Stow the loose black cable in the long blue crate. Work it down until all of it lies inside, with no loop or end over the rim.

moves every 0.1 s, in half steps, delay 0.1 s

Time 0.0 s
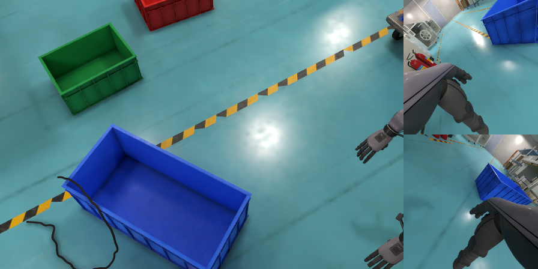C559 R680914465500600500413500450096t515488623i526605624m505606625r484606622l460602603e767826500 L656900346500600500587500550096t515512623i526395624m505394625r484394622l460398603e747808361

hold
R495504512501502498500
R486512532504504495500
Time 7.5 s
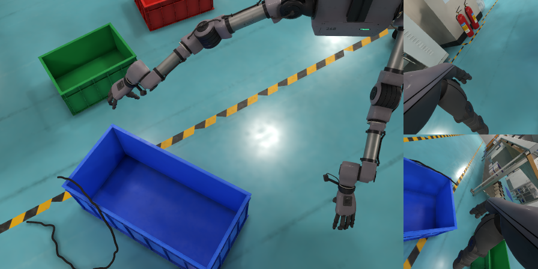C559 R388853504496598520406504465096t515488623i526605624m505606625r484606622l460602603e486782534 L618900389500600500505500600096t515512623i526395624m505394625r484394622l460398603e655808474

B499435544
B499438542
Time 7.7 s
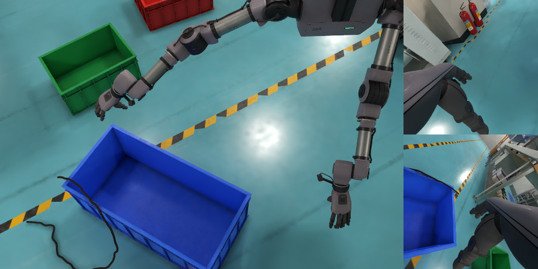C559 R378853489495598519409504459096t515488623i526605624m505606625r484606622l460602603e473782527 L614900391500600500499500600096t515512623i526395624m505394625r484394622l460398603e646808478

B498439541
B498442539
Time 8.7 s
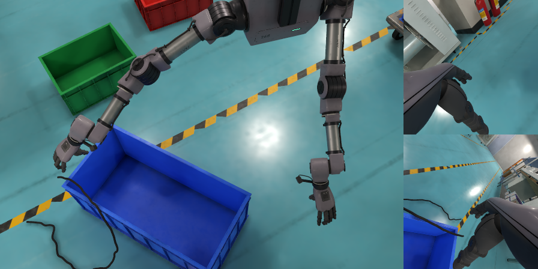C559 R347853433490598518421503439096t515488623i526605624m505606625r484606622l460602603e431783492 L600900393500600500475500597096t515512623i526395624m505394625r484394622l460398603e612808486

B493501516
B494500513
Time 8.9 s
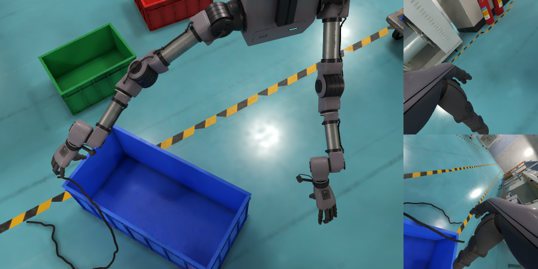C559 R351853430491598517423504437096t515488623i526605624m505606625r484606622l460602603e432782491 L605900397500600500472500596096t515512623i526395624m505394625r484394622l460398603e613808489

B496499511
B497499508
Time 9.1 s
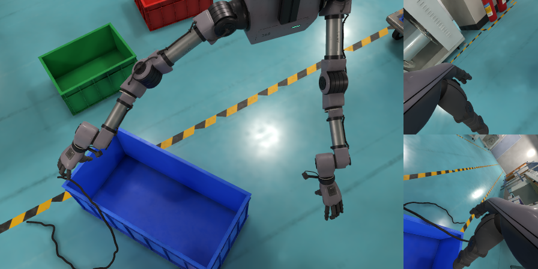C559 R354854428490598517424504435096t515488623i526605624m505606625r484606622l460602603e433783490 L609900399500600500471500596096t515512623i526395624m505394625r484394622l460398603e613808491

B498499504
hold
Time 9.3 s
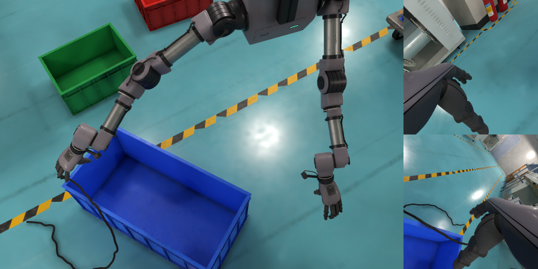C559 R352853426490598517424503435096t515488623i526605624m505606625r484606622l460602603e433782489 L607900399500600500470500595096t515512623i526395624m505394625r484394622l460398603e613808492

hold
hold
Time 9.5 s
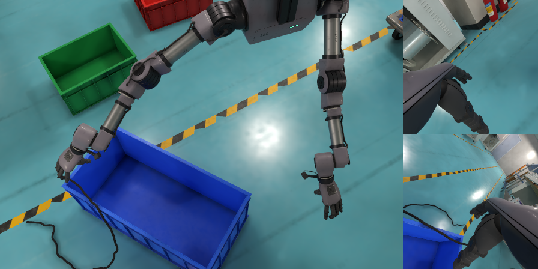C559 R354854426490598517424504435096t515488623i526605624m505606625r484606622l460602603e433782489 L609900400500600500470500595096t515512623i526395624m505394625r484394622l460398603e613808492

hold
hold
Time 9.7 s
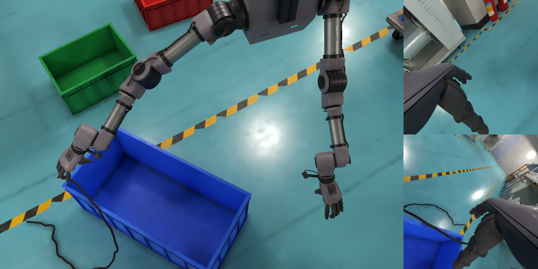C559 R353854426490598517424504435096t515488623i526605624m505606625r484606622l460602603e433782489 L608900399500600500470500595096t515512623i526395624m505394625r484394622l460398603e613808492

hold
hold
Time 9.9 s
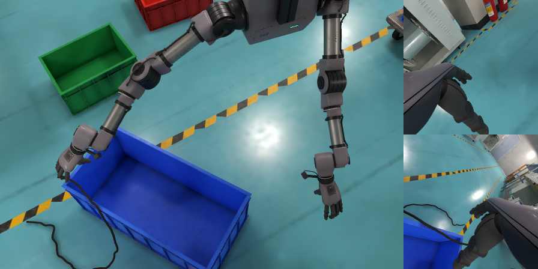C559 R353853426490598517424504435096t515488623i526605624m505606625r484606622l460602603e433782489 L608900399500600500470500595096t515512623i526395624m505394625r484394622l460398603e613808492

R502502501
R500508500e500508500 L500508500e500508500
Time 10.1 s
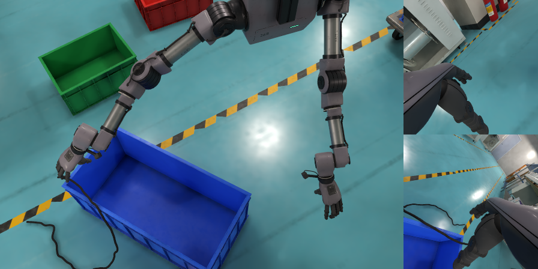C559 R353854426490598517424504435096t515488623i526605624m505606625r484606622l460602603e433782489 L608900399500600500470500595096t515512623i526395624m505394625r484394622l460398603e613808492

R498520499e500522500 L498522499e500522500
R500536500e500536500 L500536500e500536500
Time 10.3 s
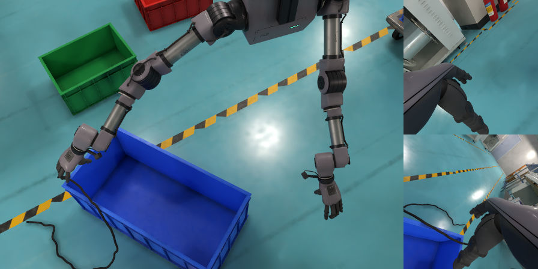C559 R353855426490598517424504435096t515488623i526605624m505606625r484606622l460602603e433784489 L608902399500600500470500595096t515512623i526395624m505394625r484394622l460398603e613809492

R502548501e505548494 L500548500e504528485
R500556500e513554482 L500556500e511502462
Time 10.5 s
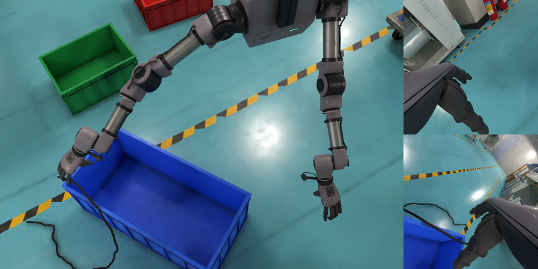C559 R353862427490598517424504435096t515488623i526605624m505606625r484606622l460602603e433789489 L608909400500600500470500595096t515512623i526395624m505394625r484394622l460398603e614813491

R500556497e510554485 L500554497e509512471
R500546497e501546498 L502544494e504536493
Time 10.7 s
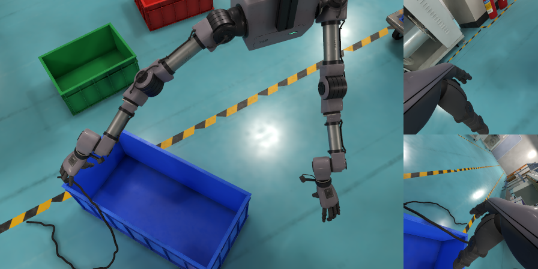C559 R353867426490598517424504435096t515488623i526605624m505606625r484606622l460602603e435795487 L608913400500600500470500595096t515512623i526395624m505394625r484394622l460398603e615814487

R499544502e497544503 L498546499e500548503
R497544503e500546500 L497548503e500546500
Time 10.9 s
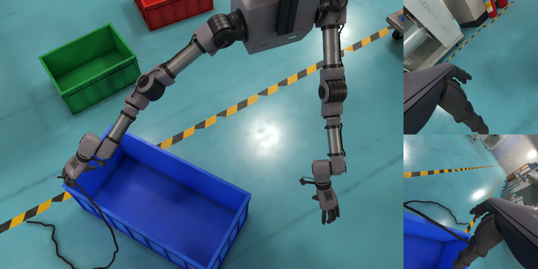C559 R353872426490598517424504435096t515488623i526605624m505606625r484606622l460602603e435800487 L608917399500600500470500595096t515512623i526395624m505394625r484394622l460398603e615819487

R499546502e500546500 L499548502e500546500
R501548498e500546500 L503548497e500546500
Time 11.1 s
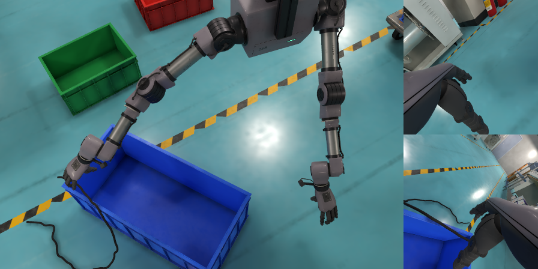C559 R353878426490598517424504435096t515488623i526605624m505606625r484606622l460602603e435805487 L608924400500600500470500595096t515512623i526395624m505394625r484394622l460398603e615824487

R501544498e499544502 L503544497e500548503
R500542500e499542502 L501542498e499546502
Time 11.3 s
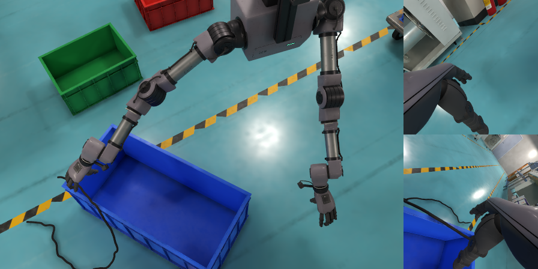C559 R353881426490598517424504435096t515488623i526605624m505606625r484606622l460602603e435810487 L608927399500600500470500595096t515512623i526395624m505394625r484394622l460398603e615829487

R499536502e494538508 L497538500e493568523
R500526500e488528514 L497528500e488578537
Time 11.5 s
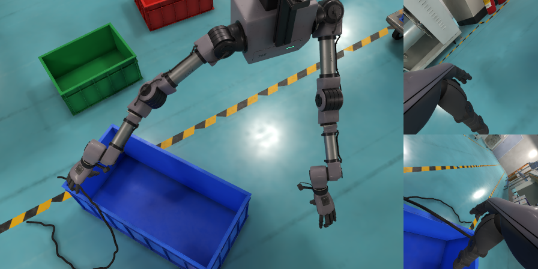C559 R353886426490598517424504435096t515488623i526605624m505606625r484606622l460602603e434814488 L608932399500600500470500595096t515512623i526395624m505394625r484394622l460398603e614835489

R499510502 Le492546525
hold
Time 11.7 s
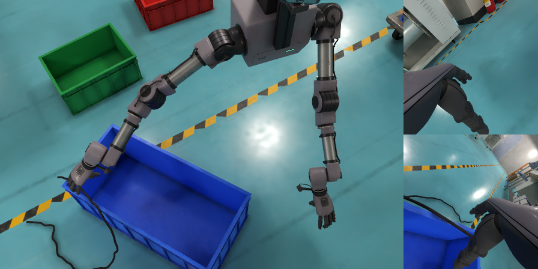C559 R353887427490598517424504435096t515488623i526605624m505606625r484606622l460602603e433816489 L608933400500600500470500595096t515512623i526395624m505394625r484394622l460398603e613841492

hold
L503500497
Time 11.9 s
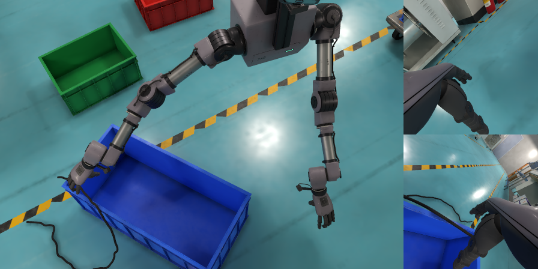C559 R353887426490598517424504435096t515488623i526605624m505606625r484606622l460602603e433816489 L608933399500600500470500595096t515512623i526395624m505394625r484394622l460398603e613841492

hold
R502504501
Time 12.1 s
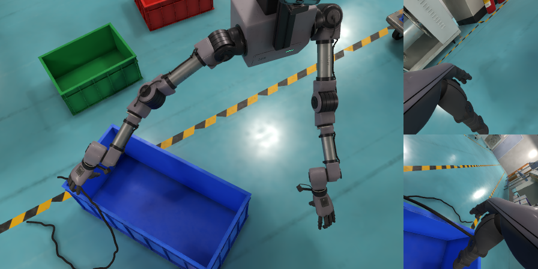C559 R353887426490598517424504435096t515488623i526605624m505606625r484606622l460602603e433816489 L608933399500600500470500595096t515512623i526395624m505394625r484394622l460398603e613841492

R505516497493500499500
R513528490484500500500
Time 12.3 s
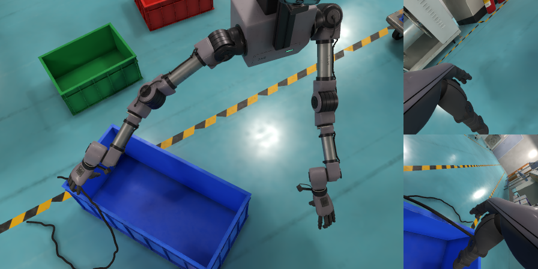C559 R354889425490599514424502435096t515488623i526605624m505606625r484606622l460602603e433816489 L608933399500600500470500595096t515512623i526395624m505394625r484394622l460398603e613841492

R521544484476500501500
R525554479472500502500
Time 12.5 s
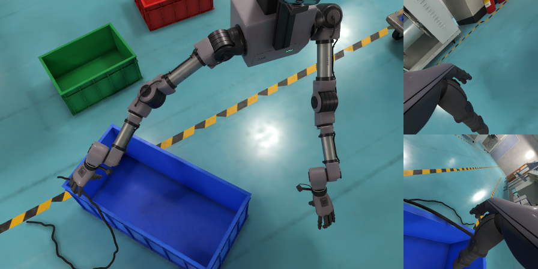C559 R355892424490599507424497435096t515488623i526605624m505606625r484606622l460602603e433819492 L608933399500600500470500595096t515512623i526395624m505394625r484394622l460398603e613841492

R528558479472500502500
R527556481473500501500
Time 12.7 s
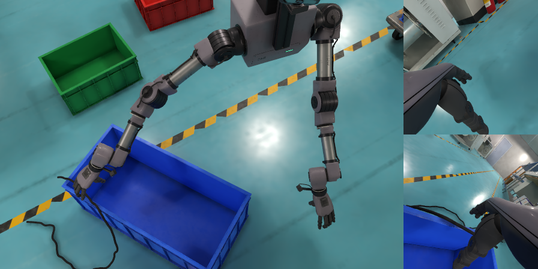C559 R358898421489599497424490435096t515488623i526605624m505606625r484606622l460602603e436823493 L608933400500600500470500595096t515512623i526395624m505394625r484394622l460398603e613841492

R520556488479500500500
R517554496486500501500
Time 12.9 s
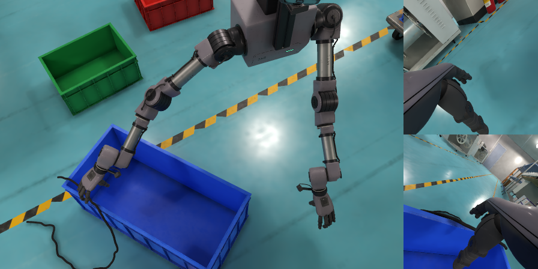C559 R361904420489599489424485436096t515488623i526605624m505606625r484606622l460602603e440828491 L608933399500600500470500595096t515512623i526395624m505394625r484394622l460398603e613841492

R512546502
R509536505497500500500
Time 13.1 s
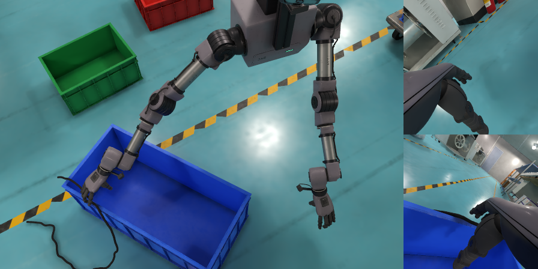C559 R362909420489598487425483437096t515488623i526605624m505606625r484606622l460602603e444831487 L608933399500600500470500595096t515512623i526395624m505394625r484394622l460398603e613841492

R506520502
hold
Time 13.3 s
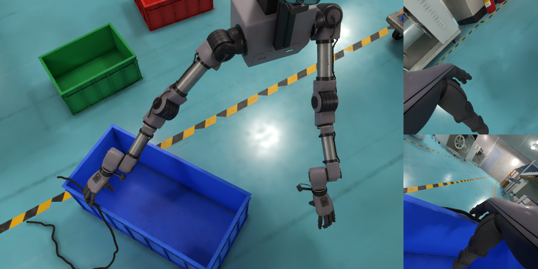C559 R363912420489598486424482437096t515488623i526605624m505607625r484606622l460602603e446831484 L608933399500600500470500595096t515512623i526395624m505394625r484394622l460398603e613841492

hold
hold
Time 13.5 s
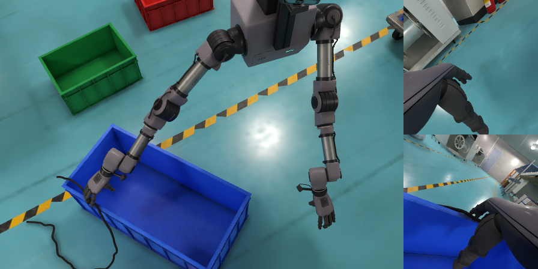C559 R363912420489598486425482437096t515488623i526605624m505607625r484606622l460602603e446831483 L608933399500600500470500595096t515512623i526395624m505394625r484394622l460398603e613841492

hold
hold
Rm500499500
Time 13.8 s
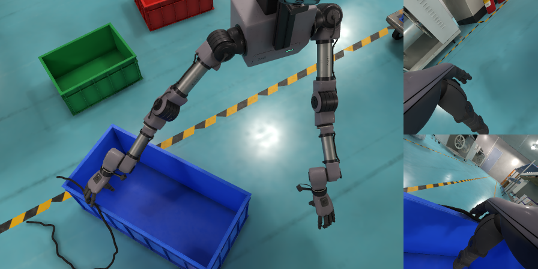C559 R363912420489598486424482437096t515488623i526605624m505607625r484606622l460602603e446831483 L608933399500600500470500595096t515512623i526395624m505394625r484394622l460398603e613841492

Rt500502500i500498500m500497500r500498500l500499501
R502502501t500504501i500495501m500494500r500495500l501497502
R505502504t500504501i499495501
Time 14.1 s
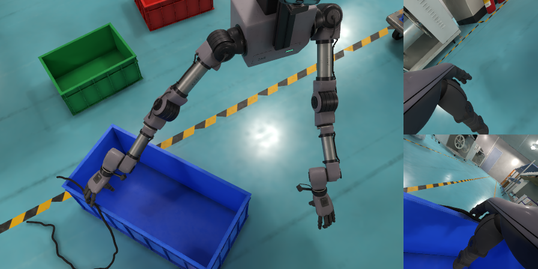C559 R363912420489598486424482437096t515489623i526604625m505606625r484605622l460601604e446831483 L608933399500600500470500595096t515512623i526395624m505394625r484394622l460398603e613841492

R506502505t500506501i499493501m500494501r500495500
R505502507t500507500i499493500m500494500r500495500l501496502
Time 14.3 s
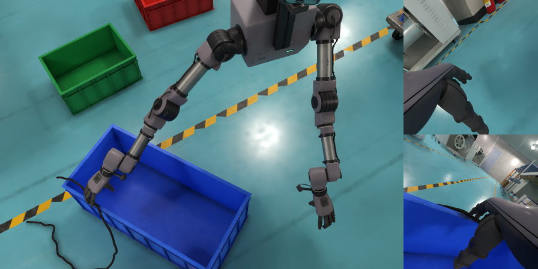C559 R363912420489598486425483437096t515492624i526602625m505603625r484602622l461599605e445832487 L608933399500600500470500595096t515512623i526395624m505394625r484394622l460398603e613841492

R505502507t500506500r500495500l501496502
R506502505t500505500i499494500m500495500r500495500l501496502
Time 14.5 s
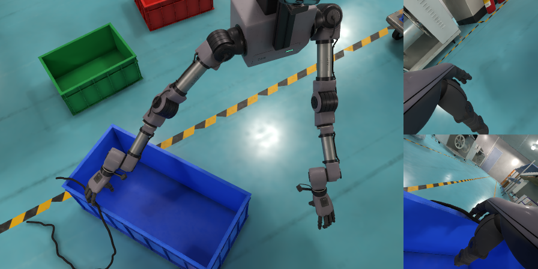C559 R363912421489598486424482437087t515497624i525598625m505599625r485598622l461597606e444832489 L608933399500600500470500595096t515512623i526395624m505394625r484394622l460398603e613841492

R507502504t500506500i499493500m500494500r500495500l501496502
R506500505t500506500i499492500r500495500l501496502
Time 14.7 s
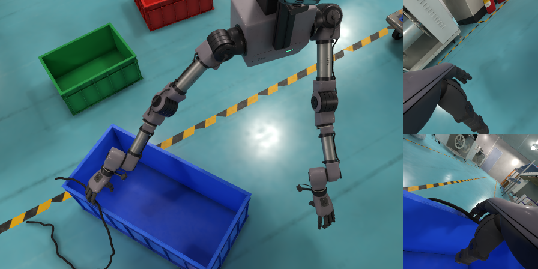C559 R364912421489598486424482437082t515499624i525596625m505597625r485595622l462594607e444833491 L608933399500600500470500595096t515512623i526395624m505394625r484394622l460398603e613841492

R506500505t500506500i499492500m500494500r500495500l501496501
R506500505t500505500i499492501m500494501r500495500l501496501
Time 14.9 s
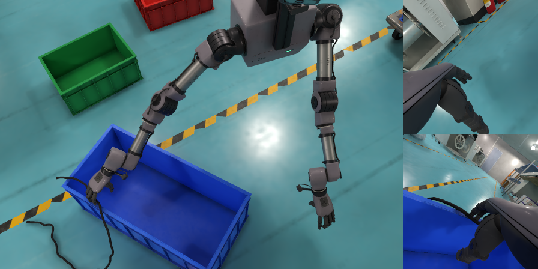C559 R364911421489598486424482437074t515504624i525592625m505594625r485592622l463591608e443833493 L608933399500600500470500595096t515512623i526395624m505394625r484394622l460398603e613841492

Rt500505500i499492501m500494500r500495500l501496501
Rt500505500i499493501m500495500r500495500l501497500
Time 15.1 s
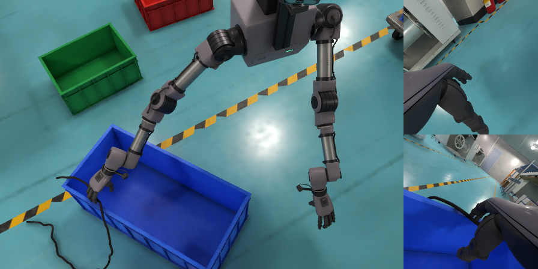C559 R365911422489598486424482437067t515507624i524588625m505590625r486588622l464585610e442833494 L608933399500600500470500595096t515512623i526395624m505394625r484394622l460398603e613841492

Rt500505500m500495500r500495500l500499499
Rt500505500i500495500m500495500r500495500l500501499
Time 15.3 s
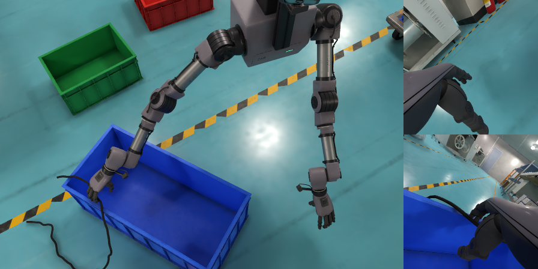C559 R365911421489598486424482437062t515509624i524586625m505588625r486586622l465582611e442833494 L608933399500600500470500595096t515512623i526395624m505394625r484394622l460398603e613841492

Rm500495500r500495500l499503498
R502504504t500504500i500495500m500495500r500495500l499503498
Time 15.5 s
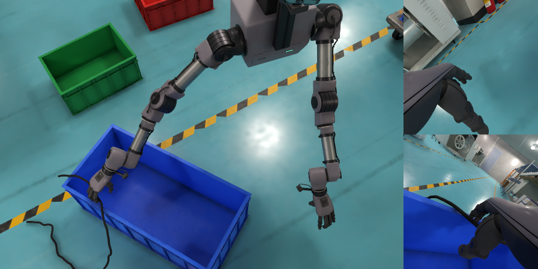C559 R365911421489598486424482437057t516513624i524584625m505585625r486582622l465580611e442833494 L608933399500600500470500595096t515512623i526395624m505394625r484394622l460398603e613841492

R502506504t499504500i500495500m500495500r500495500l499503498
R502506501i500495500m500495500r500495500l498508498
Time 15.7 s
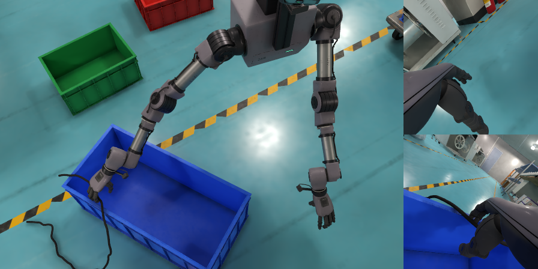C559 R365912422489598486425482437052t515515624i524582625m505583625r486579622l465580611e442833494 L608933399500600500470500595096t515512623i526395624m505394625r484394622l460398603e613841492

R502506501t500504500i500495500m500495500r500495500
R502506501i500495500m500495500r500495500
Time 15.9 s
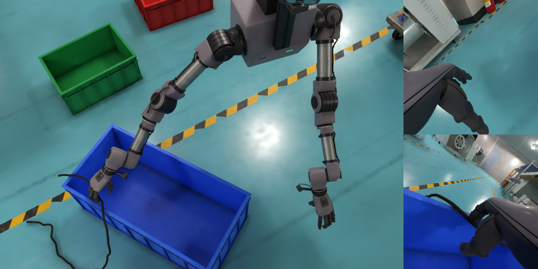C559 R365912422489598486425482437049t515516624i523580625m505581625r487577622l464584611e443833493 L608933399500600500470500595096t515512623i526395624m505394625r484394622l460398603e613841492

R502506501t500504500i500495500m500495500r500495500
R502506501t500503500i500495500m500495500r500495500
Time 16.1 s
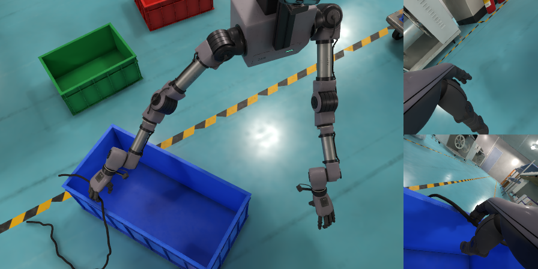C559 R365913422489598486424482437044t515519624i523578625m505578625r487574622l463588609e444833492 L608933399500600500470500595096t515512623i526395624m505394625r484394622l460398603e613841492

R502506501t500503500i500495500m500495500r500495500
Rt500503500i499495500m500495500r500495500
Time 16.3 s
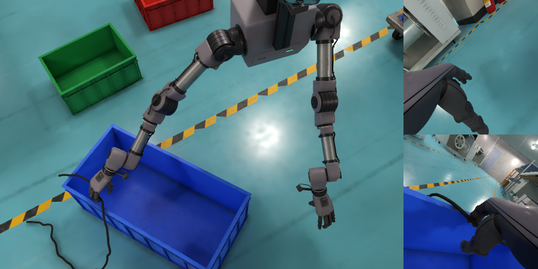C559 R365913422489598486424483437039t515521624i523576626m505574625r487570622l463588609e444834491 L608933399500600500470500595096t515512623i526395624m505394625r484394622l460398603e613841492

R502504501t500503500i499495500m500495500r500495500
Rt500503500i499494500m500495500r500495500
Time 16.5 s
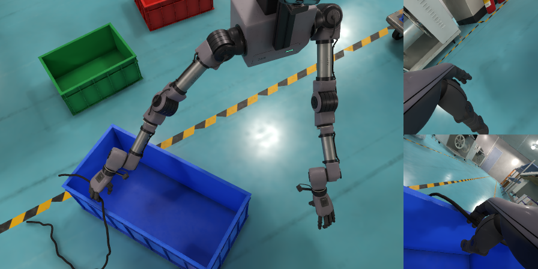C559 R365913422489598486424482437036t515522624i523574626m505572625r487567622l463588609e444834491 L608933399500600500470500595096t515512623i526395624m505394625r484394622l460398603e613841492

Rt500503500i499494500m500495500r500495500
Rt500503500i499494500m500495500r500495500
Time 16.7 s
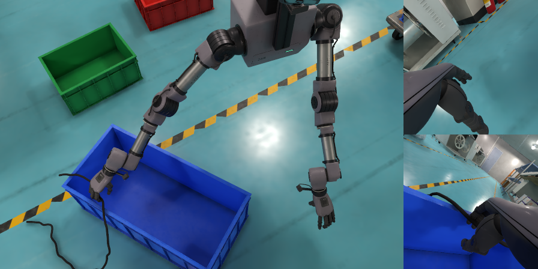C559 R365913422489598486424482437030t515524624i523571626m505568626r488564622l463588609e445834490 L608933399500600500470500595096t515512623i526395624m505394625r484394622l460398603e613841492

Rt500504500i499493500m500495500r500495500
Rt500504500i499493500m500494500r500495500
